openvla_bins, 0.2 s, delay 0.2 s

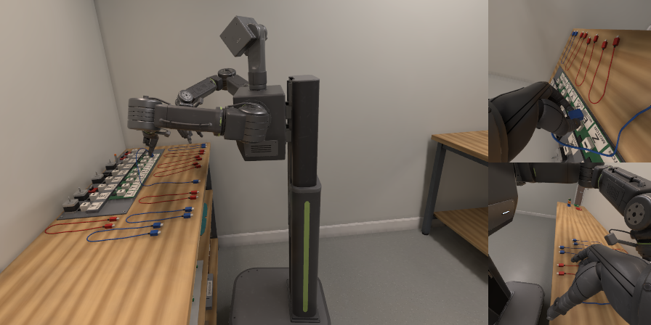R -208 -102 1229, 50 86 14, -36 35 -87, 60, tips 13 -11 103, 13 88 104, 5 36 63, -8 33 56, -18 32 50. L -408 -43 1259, -29 91 31, 6 34 -94, 6, tips 13 -27 104, 13 -53 105, 5 -37 54, -8 -36 48, -19 -35 43. Base. Camera 526, -6 -93 -36

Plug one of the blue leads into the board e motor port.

128 128 128 128 128 128 190 128 128 128 128 128 128 128 128 128 128 128 128 128 128 128 99 140 145 126 118 153 0 128 128 128 128 128 128 128 128 128 128 128 128 128 128 128 128 128 128
